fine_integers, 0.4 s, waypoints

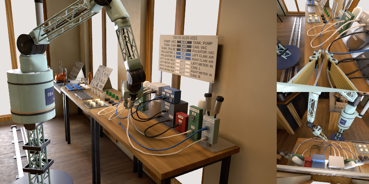R 689 10 173, -24 66 -71, 94 35 0, 14. Base. Camera 947 -1480 639, -12 96 -24, 99 13 2
68909,1036,17288,-13990,-20051,-5672,1413,0,0,0

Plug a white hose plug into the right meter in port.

79435,-3451,27193,-16960,-18043,-7079,0,1,-3,-3
